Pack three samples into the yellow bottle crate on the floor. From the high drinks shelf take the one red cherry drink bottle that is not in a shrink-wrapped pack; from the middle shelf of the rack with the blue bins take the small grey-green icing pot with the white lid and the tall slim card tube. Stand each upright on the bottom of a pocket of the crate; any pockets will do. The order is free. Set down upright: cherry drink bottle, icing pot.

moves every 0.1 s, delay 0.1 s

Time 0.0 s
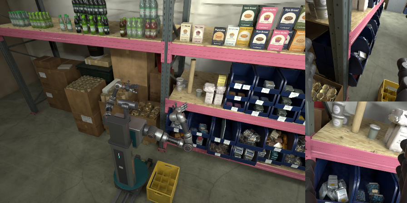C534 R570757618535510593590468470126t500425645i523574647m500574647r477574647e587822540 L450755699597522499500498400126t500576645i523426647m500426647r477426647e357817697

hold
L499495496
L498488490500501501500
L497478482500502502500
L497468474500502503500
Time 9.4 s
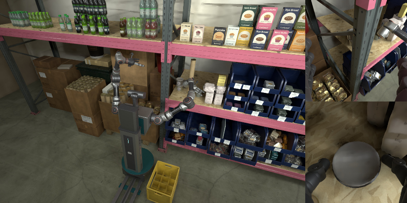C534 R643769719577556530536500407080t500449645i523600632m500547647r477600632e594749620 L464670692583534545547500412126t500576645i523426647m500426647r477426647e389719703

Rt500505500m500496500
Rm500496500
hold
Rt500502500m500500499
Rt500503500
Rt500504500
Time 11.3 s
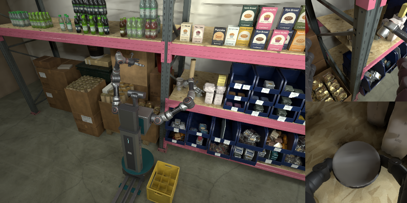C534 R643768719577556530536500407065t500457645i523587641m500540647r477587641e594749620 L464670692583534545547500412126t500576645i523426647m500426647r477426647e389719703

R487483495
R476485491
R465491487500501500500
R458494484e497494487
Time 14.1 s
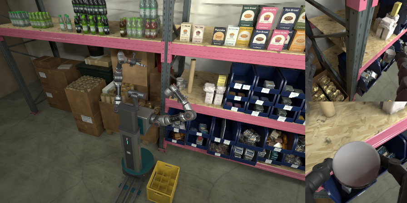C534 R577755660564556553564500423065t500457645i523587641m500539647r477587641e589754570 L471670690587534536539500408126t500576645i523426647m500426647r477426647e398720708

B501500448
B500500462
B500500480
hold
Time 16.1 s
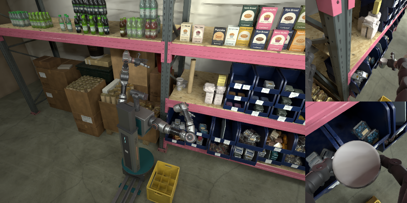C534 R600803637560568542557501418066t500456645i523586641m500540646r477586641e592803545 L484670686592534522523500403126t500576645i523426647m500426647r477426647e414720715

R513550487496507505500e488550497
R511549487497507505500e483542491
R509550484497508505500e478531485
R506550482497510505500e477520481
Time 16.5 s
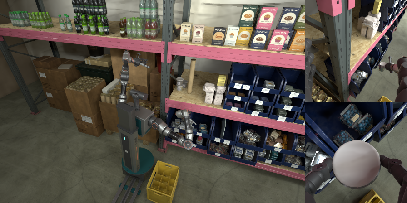C534 R606825631558574534550500413066t500456645i523588640m500540646r477588640e586825542 L484670686592534522523500403126t500576645i523426647m500426647r477426647e414719715

R504548481498511505500e476519482
R501548480498512506500i500501499r500501499e477521486
R498548479498513506500e478514486
R495547478498514506500e479506483
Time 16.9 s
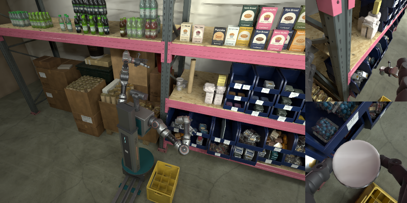C534 R608847623556580522535501406066t500456645i523588640m500540646r477588640e575835534 L483670686592534522523500403126t500576645i523426647m500426647r477426647e414720715

R491546476498515506500
R488545475498516506500e480507487
R485543475499517506500e481502486
R482542474500517507500e476507488
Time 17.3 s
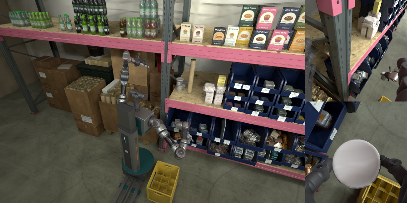C534 R605868612552585507513500401066t500456645i523588640m500540646r477588640e566839528 L483670686592534522523500403126t500576645i523426647m500426647r477426647e414720715

R479540474500517507500
R477539474500518507500
R474537474500518506500
R472535474501518506500
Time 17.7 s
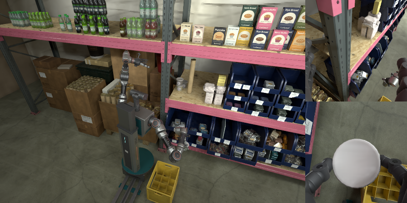C534 R596887600543590495487500401066t500456645i523588640m500540646r477588640e553844522 L484670685592534522523500403126t500576645i523426647m500426647r477426647e414720715

R470534474502518506500
R468533475502518506500
R466532475502517506500
R465531475503517506500
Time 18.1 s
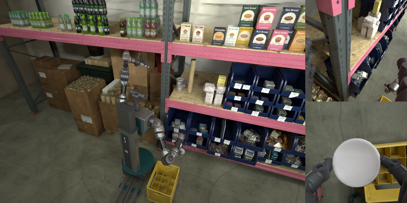C534 R583902588532594487460500408066t500456645i523588640m500540646r477588640e535850518 L484670685592534522523500403126t500576645i523426647m500426647r477426647e414720715

R464530476504518506500e444505497
R462529477504517506500e439506502
R461529477504517505500e440501503
R461529477504517505500e445495503
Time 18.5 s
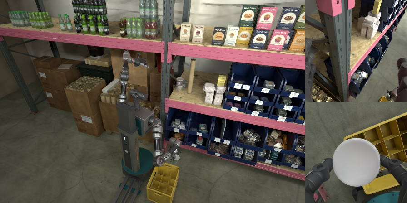C534 R567916577519597485438500422066t500456645i523588640m500540646r477588640e510852516 L484670685592534522523500403126t500576645i523426647m500426647r477426647e414719715

R461529478505517505500
R461530480506516505500
R463532481507516505500
R467535483508516505500
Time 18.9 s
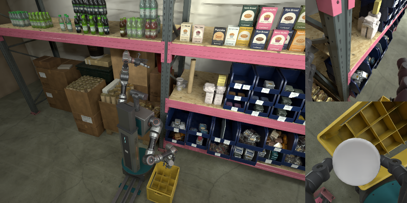C534 R550930568509599488420500440066t500456645i523588639m500540646r477588639e487849518 L484670685592534522523500403126t500576645i523426647m500426647r477426647e414720715

R476541488508513504500
R486546493507509503500
R494550497504505502500
R499552499
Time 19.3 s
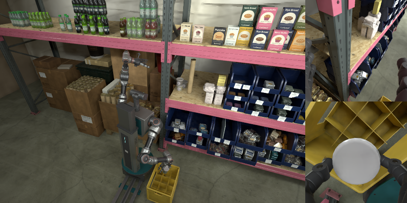C534 R539948562501600499410500457066t500456645i523588639m500540646r477588639e477850522 L483670686592534522523500403126t500576645i523426647m500426647r477426647e414720715

R500552500
R500549501
R500539500
R500526500e506514511
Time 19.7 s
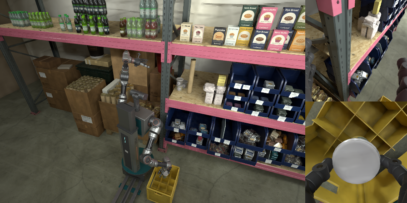C534 R538971562500600500409500459066t500456645i523588639m500540646r477588639e482860529 L484670686592534522523500403126t500576645i523426647m500426647r477426647e414720715

R500513500e502508507
Re500503503
hold
hold
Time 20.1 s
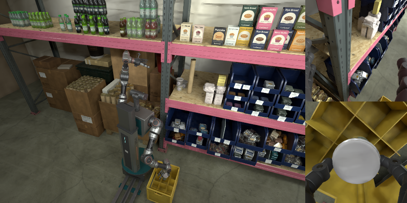C534 R538978562500600500409500459066t500456645i523588639m500540646r477588639e484864532 L483670686592534522523500403126t500576645i523426647m500426647r477426647e414720715

R499507500t500504500m500494500
R498516501500499500500i500501499m500495500r500501499
R498521501i500502499r500502499
R499525501i500503498r500503498
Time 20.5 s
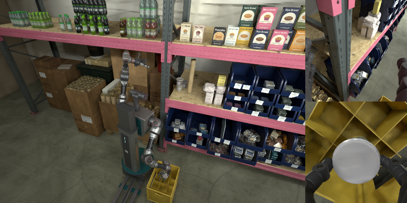C534 R538982562500600500409500458066t500456645i523589639m500540647r477589639e485866533 L483670686592534522523500403126t500576645i523426647m500426647r477426647e414720715

R499530501499500502500t500503500i500503498m500495500r500503498
R499534500498500505500
R499535499498500506500i500502499r500502499
R500533499497500506500i500502499m500496500r500502499
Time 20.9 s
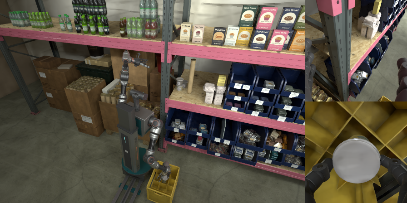C534 R537995562497600499409496458067t500456645i523592637m500541647r477592637e491873539 L483670686592534522523500403126t500576645i523426647m500426647r477426647e414720715

R500526500i500502499r500502499
R500519500499500502500
R499514500
R500511501
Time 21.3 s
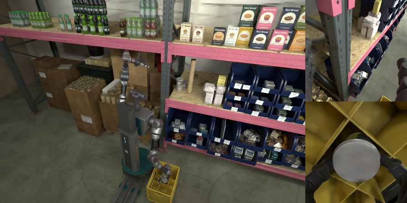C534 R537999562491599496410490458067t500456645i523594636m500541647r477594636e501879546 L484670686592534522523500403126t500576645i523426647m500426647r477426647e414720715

R500510500
R500509500
R500506500
hold
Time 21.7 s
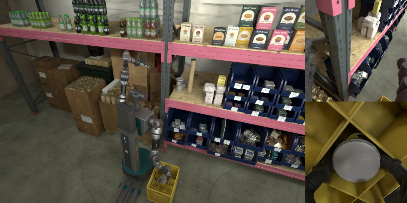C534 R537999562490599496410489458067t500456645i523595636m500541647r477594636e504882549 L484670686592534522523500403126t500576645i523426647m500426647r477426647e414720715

hold
hold
Ri500499500r500500499
Rt500501500m500498500r500500499
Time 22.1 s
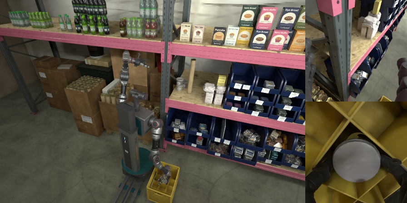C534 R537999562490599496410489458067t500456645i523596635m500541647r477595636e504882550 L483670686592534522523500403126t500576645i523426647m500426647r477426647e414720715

Rt500499500i500500501m500501500r500501500
Ri500499501r500500501
Rt500498500m500502500
Rt500497500i500499501m500503500
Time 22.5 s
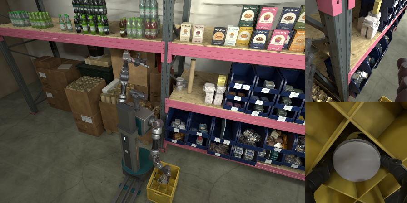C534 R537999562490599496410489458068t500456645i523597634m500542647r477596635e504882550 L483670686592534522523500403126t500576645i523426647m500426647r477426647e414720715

Rt500496500m500504500
Rt500496500r500501499
Rt500496500m500504500
Rt500496500m500505500r500500499
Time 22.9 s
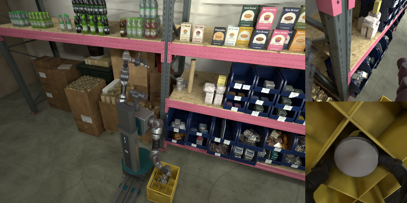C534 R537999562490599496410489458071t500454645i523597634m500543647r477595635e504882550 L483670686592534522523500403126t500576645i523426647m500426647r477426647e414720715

Rr500501499
Ri500499501m500505499
Rt500497499m500506499r500501499
hold
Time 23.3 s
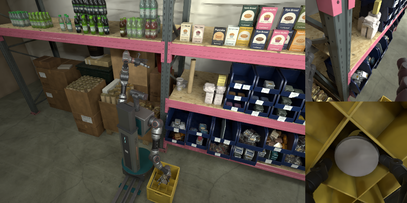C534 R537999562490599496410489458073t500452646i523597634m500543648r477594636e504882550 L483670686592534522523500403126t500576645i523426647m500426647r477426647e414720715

Ri500499500
Ri500501499r500501498
Ri500499500m500506500r500502498
Ri500500501
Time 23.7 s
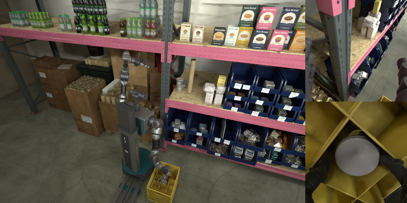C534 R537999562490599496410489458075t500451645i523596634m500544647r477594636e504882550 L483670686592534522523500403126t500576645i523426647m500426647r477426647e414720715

R500499500r500502497
R500493500r500502497e491497497
R500485499t500499500r500502497
R499477500500500499500t500502500r500505496
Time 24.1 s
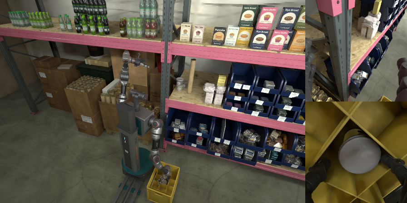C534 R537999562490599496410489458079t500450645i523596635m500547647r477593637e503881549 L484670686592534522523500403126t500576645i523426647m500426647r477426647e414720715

R499471500501500498500m500501500r500504497
R499463500502500496500i500503497m500497500
R499456500502500496500i500505496r500504497e471476477
R499452500503500495500i500505496r500504497e470474478
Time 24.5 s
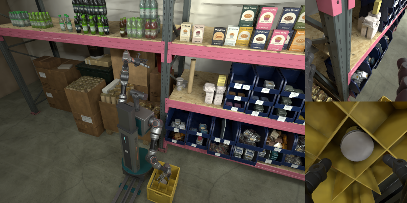C534 R537998562493600497410493458080t500452645i523596634m500549647r477594636e494875540 L484670686592534522523500403126t500576645i523426647m500426647r477426647e414720715

R501450501503499495500i500504497r500504497e473472479
R506451504502495496500r500504496
R513453508500490498500i500501499r500504496
R522458513499488499500
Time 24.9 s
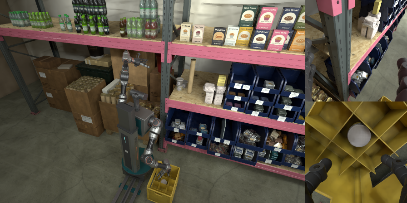C534 R538977563500600500411500455077t500452645i523602630m500547647r477598633e484863531 L483670686592534522523500403126t500576645i523426647m500426647r477426647e414719715

R529462518499488499500r500505495
R532464520498488499500i500502498
R533465521498489499500
R534466521498489498500
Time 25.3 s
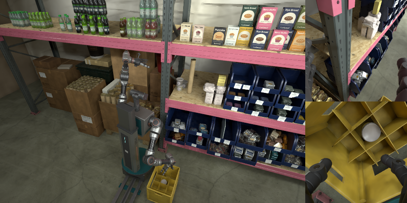C534 R549959570503600497420500440077t500452645i523601631m500547647r477597634e491860525 L483670686592534522523500403126t500576645i523426647m500426647r477426647e414719715

R533466520497489497500
R532465520496489497500e532504498
R532464520496489496500e533504500
R531463519496488495500e535501499
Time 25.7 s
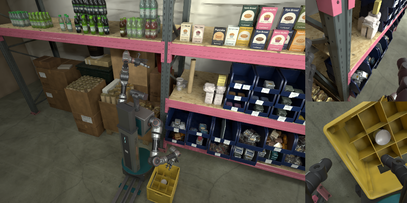C534 R563944579507600494431500427077t500452645i523601631m500547647r477598633e505861523 L483670685592534522523500403126t500576645i523426647m500426647r477426647e414719715

R529462518495487495500e537499499
R528462518495487494500
R527462518495487492500
R527462517495486492500
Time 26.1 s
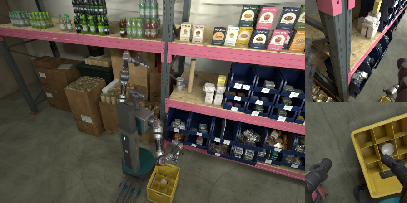C534 R576927587517598489446500416077t500452645i523601631m500547647r477598633e521861523 L484670686592534522523500403126t500576645i523426647m500426647r477426647e414719715

R525464515496487492500
R520472511497490493500
R514481507498493495500
R508490504499496497500
